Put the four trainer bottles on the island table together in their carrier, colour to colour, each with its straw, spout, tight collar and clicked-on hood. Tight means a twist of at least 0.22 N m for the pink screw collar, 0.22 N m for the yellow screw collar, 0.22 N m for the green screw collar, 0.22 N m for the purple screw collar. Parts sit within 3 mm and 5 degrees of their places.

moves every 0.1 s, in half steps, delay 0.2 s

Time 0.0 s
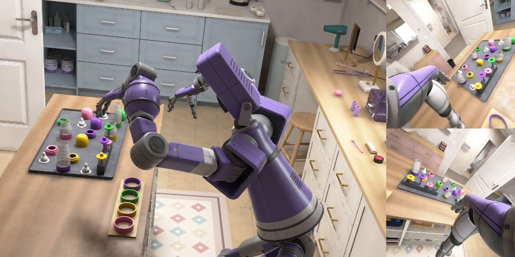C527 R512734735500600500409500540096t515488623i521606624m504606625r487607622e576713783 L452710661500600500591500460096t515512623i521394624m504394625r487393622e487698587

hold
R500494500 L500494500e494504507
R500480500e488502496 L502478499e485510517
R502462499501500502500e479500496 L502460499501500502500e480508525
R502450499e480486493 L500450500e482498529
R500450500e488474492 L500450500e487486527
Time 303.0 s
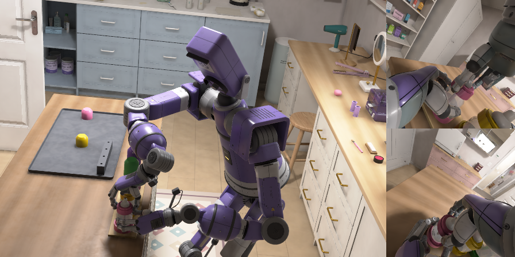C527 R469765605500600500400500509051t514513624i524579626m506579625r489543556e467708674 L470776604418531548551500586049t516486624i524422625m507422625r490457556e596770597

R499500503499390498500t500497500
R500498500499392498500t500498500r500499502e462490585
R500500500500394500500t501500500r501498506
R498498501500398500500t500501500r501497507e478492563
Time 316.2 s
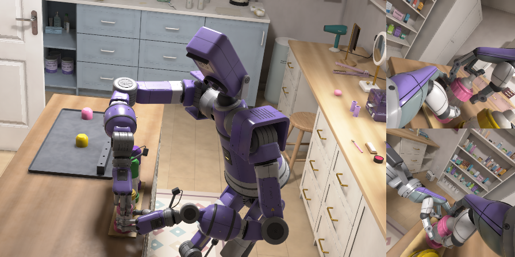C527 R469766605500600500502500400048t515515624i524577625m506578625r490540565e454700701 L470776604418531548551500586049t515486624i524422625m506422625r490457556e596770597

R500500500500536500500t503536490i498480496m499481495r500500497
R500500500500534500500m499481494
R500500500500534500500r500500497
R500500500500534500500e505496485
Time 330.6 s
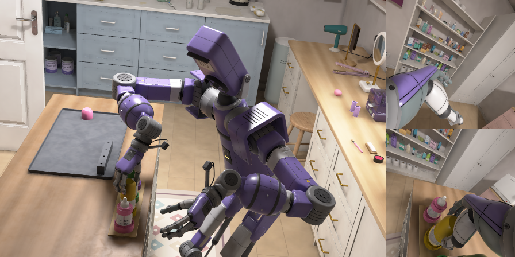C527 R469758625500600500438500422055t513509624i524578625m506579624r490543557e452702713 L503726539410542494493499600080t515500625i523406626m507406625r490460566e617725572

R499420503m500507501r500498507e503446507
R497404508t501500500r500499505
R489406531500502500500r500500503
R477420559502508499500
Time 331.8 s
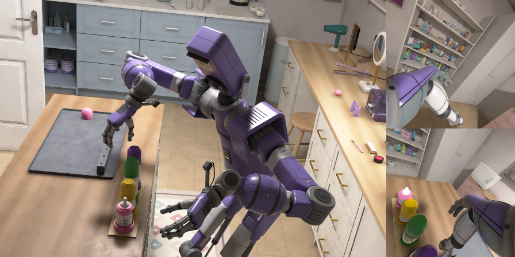C527 R454733665500600500418500442069t515505624i524589625m506589625r490540566e461692754 L503726539410542494493499600080t515500625i523406626m507406625r490460566e617725572

R461514600502520499500
R462514602502520499500
R462516602502520499500
R458518604501520502500
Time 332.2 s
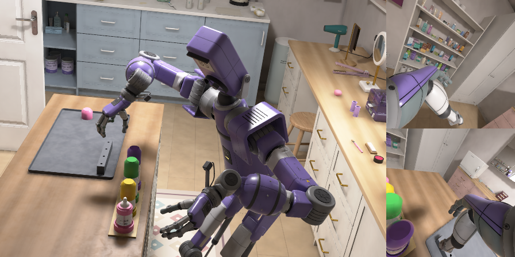C527 R446736687501600500411500455069t515505624i524589625m506589625r490540566e474698774 L503726539410542494493499600080t515500625i523406626m507406625r490460566e617725572

R458520604501520502500
R461520600500518500500
R463520598502518499500
R461522600502518499500e559518534
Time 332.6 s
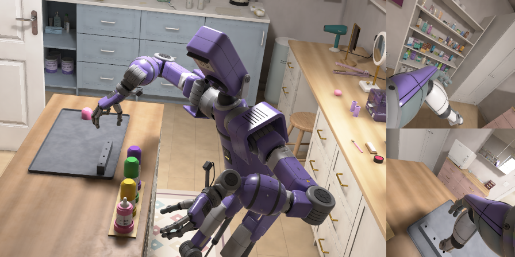C527 R437741710500600500405500469069t515505624i524589625m506589625r490540566e490704787 L503726539410542494493499600080t515500625i523406626m507406625r490460566e617725572

R461524600500520500500e555518527
R460524603501524502500e549514523
R462524602501524502500e542510517
R461526600500522500500e533510512
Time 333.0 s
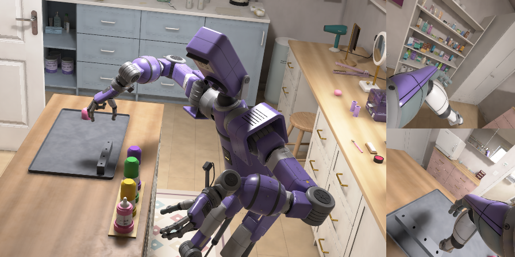C527 R429745732500600500401500484069t515505624i524589625m506589625r490540566e502707793 L503726539410542494493499600080t515500625i523406626m507406625r490460566e617725572

R461528600500522500500e528508510
R463526598501522502500e520504507
R461528600503522501500e512502504
R460530603503522501500e505502502
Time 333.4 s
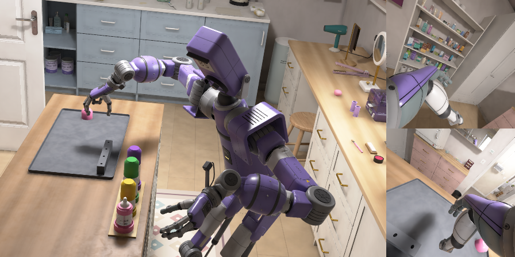C527 R421751753500600499400500500069t515505624i524589625m506589625r490540566e508708795 L503726539410542494493499600080t515500625i523406626m507406625r490460566e617725572

R463530598500520500500
R463528598500520500500
R463528598501520502500
R463530598501522502500
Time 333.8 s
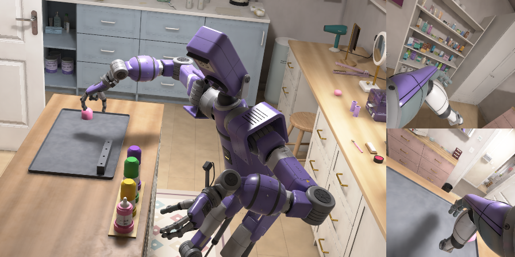C527 R412758776501600500401501516069t515505624i524589625m506589625r490540566e508708795 L503726539410542494493499600080t515500625i523406626m507406625r490460566e617725572

R461530599501522502500e473500492
R462528596501520502500e464502487
R463526589503518501500e460498482
R469522576503516501500e457496481
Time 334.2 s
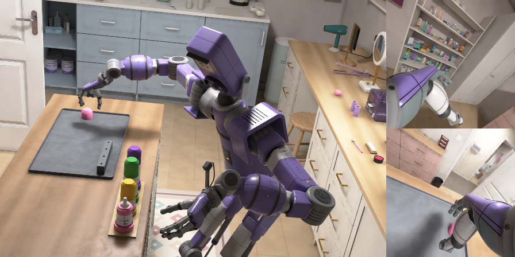C527 R405764798501600499405501531069t515505624i524589625m506589625r490540566e502708793 L503726539410542494493499600080t515500625i523406626m507406625r490460566e617725572

R478516552501512502500
R486508530
R493504514
R497502503500502500500
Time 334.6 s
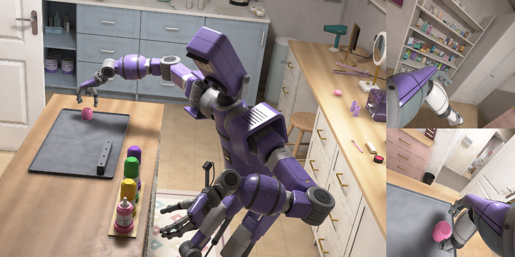C527 R400768810500600500408500539069t515505624i524589625m506589625r490540566e495707790 L503726539410542494493499600080t515500625i523406626m507406625r490460566e617725572

hold
hold
hold
hold
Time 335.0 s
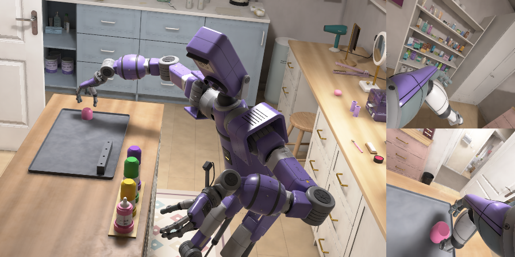C527 R399768811500600500408500540069t515505624i524589625m506589625r490540566e494707789 L503726539410542494493499600080t515500625i523406626m507406625r490460566e617725572

hold
R500518500t500507500i500493500m500495500
R500538500
R498550501m500495500
R499554498t500505500i500494500m500495500
R499544498t500504501m500495500
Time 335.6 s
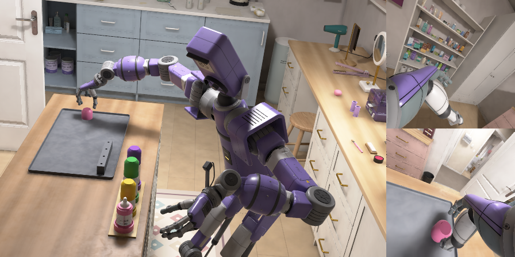C527 R399775811500600500408501540057t515511624i524582625m506584625r490540566e492707788 L503726539410542494493499600080t515500625i523406626m507406625r490460566e617725572

R500532500t500504501i500495501m500495500
R500516500t500504500i500495500m500495500
Rt500499500i499500500m500495500
Rt500501500i499499500m500499500
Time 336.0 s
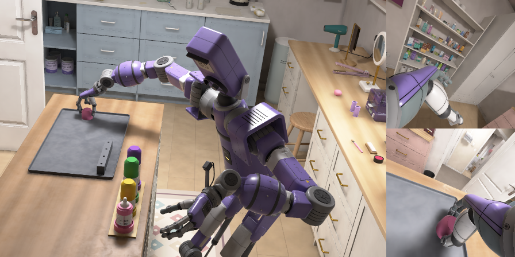C527 R399782810500600500408500540050t515514625i524578626m506579625r490540566e490708787 L503726539410542494493499600080t515500625i523406626m507406625r490460566e617725572

Rt500507499i499497500m500498499r500500499
R500502500t501514498i500494499m500496498r500500497
Rt501514498i500494499m500495499
Rt501514498i500492499m500493499r500500497
Ri499492499r500500497
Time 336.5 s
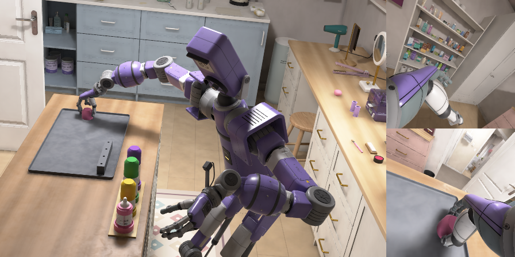C527 R399782810500600500408500540047t515515624i524577625m506578625r490540564e490708787 L503726539410542494493499600080t515500625i523406626m507406625r490460566e617725572

hold
Rr500500497
R500496500
R500476500r500501497
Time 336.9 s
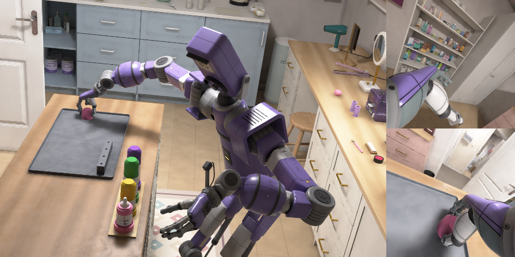C527 R399782810500600500408500540047t515515624i524576625m506577625r490540560e490708787 L503726539410542494493499600080t515500625i523406626m507406625r490460566e617725572

R501452493
R505432470500496500500
R506426446502492499500r500501498
R507436422502486499500e530504514 Le498500501
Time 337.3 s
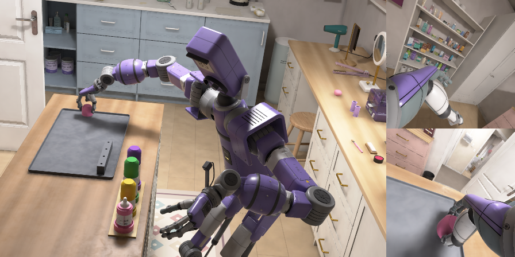C527 R400773808500600500408500539047t515515624i524576625m506577625r490541558e494707789 L503726539410542494493499600080t515500625i523406626m507406625r490460566e617725572

R509454406500480500500
R511466396498478501500r500501499
R512478393499478498500
R510480392499478498500
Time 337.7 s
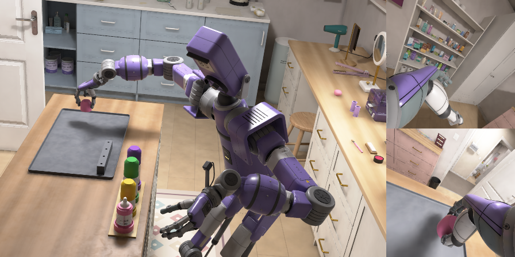C527 R401762789499600501404499527047t515515624i524576625m506577625r490542556e499707792 L503726539410542494493499600080t515500625i523406626m507406625r490460566e617725572

R509480390499478498500
R512480393499480498500
R512480393499480498500
R510480394498480501500
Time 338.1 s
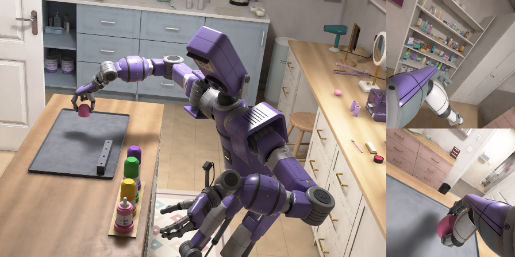C527 R404757762500600501400500510047t515515624i524576625m506577625r490543555e497706791 L503726539410542494493499600080t515500625i523406626m507406625r490460566e617725572

R510480392498478501500
R511482396499480498500
R513480391499480498500
R516480392500480500500
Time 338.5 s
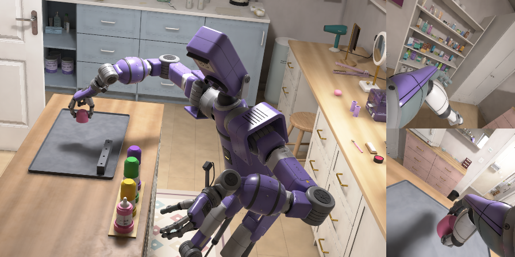C527 R406753742500600501400500496047t515515624i524576625m506577625r490543555e491705788 L503726539410542493493499600080t515500625i523406626m507406625r490460566e617725572

R520482397500480500500
R526484396499480498500
R530484395499482498500e457488468
R533486396500482500500e457484464
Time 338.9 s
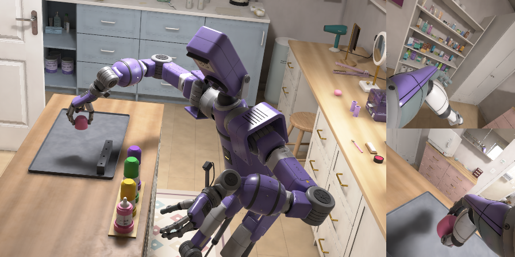C527 R410749719500600501402500481047t515515624i524576625m506577625r490543555e482704782 L503726539410542493493499600080t515500625i523406626m507406625r490460566e617725572

R535486397498482501500e456480462
R540490397500480500500
R542488398500478500500
R544490402499478498500
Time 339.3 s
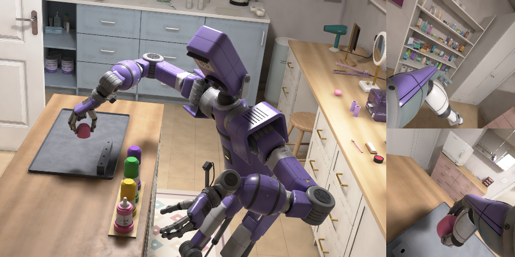C527 R418746696500600501405500468047t515515624i524576625m506577625r490543555e473700773 L503726539410542494493499600080t515500625i523406626m507406625r490460566e617725572

R546492403499478498500
R548492402498478501500e462480440
R551492403498478501500
R553492404500480500500
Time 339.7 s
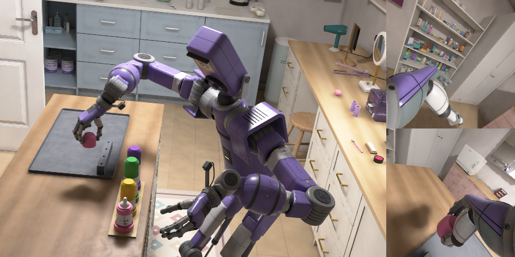C527 R428745675500600501412500453047t515515624i524576625m506577625r490543555e464697761 L503726539410542493492499600080t515500625i523406626m507406625r490460566e617725572

R554496406499480498500
R555494408500482500500
R557494407500482500500e475484419
R556494405498480501500e481482417
